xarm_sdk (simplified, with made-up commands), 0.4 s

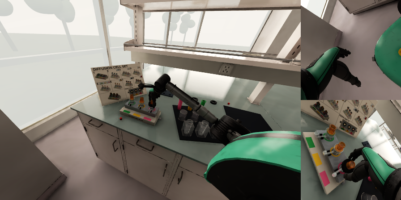R 572 -369 965, 0 -1 -100, 94 -34 0, 54, tips 15 11 124, 24 80 126, 6 80 126, -9 43 56, -22 42 51. L 131 312 419, -13 16 -98, -99 7 14, 96, tips 15 12 123, 21 -106 124, 4 -106 125, -13 -107 122, -28 -104 102. Base. Head -32 28. Camera 121 -49 1343, 70 -47 -54, -53 -85 5
right.set_servo_cartesian([571.5, -368.7, 964.8, -180.0, 0.7, 69.9])
right.set_gripper_position(477)
right.move_thumb(15.1, 11.1, 124.5)
right.move_index(24.2, 79.7, 125.5)
right.move_middle(6.0, 80.1, 125.7)
right.move_ring(-9.4, 42.9, 56.3)
right.move_little(-21.8, 41.6, 50.9)
left.set_servo_cartesian([130.9, 312.2, 418.8, 171.7, 8.7, -95.1])
left.set_gripper_position(850)
left.move_thumb(15.1, 12.0, 123.1)
left.move_index(21.1, -105.7, 124.2)
left.move_middle(4.0, -106.2, 125.3)
left.move_ring(-12.5, -106.9, 121.5)
left.move_little(-28.1, -104.4, 102.2)
base.move(0.0, 0.0, 0.0)
head.move(-32.0, 28.1)

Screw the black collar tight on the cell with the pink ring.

right.set_servo_cartesian([571.8, -367.1, 965.5, -180.0, 0.3, 119.3])
right.set_gripper_position(482)
right.move_thumb(15.1, 11.9, 124.5)
right.move_index(24.2, 80.8, 125.5)
right.move_middle(6.0, 80.3, 125.7)
right.move_ring(-10.4, 41.3, 62.1)
right.move_little(-21.8, 39.9, 55.5)
left.set_servo_cartesian([131.1, 312.3, 418.7, 171.7, 8.7, -95.1])
base.move(0.0, 0.1, 0.0)
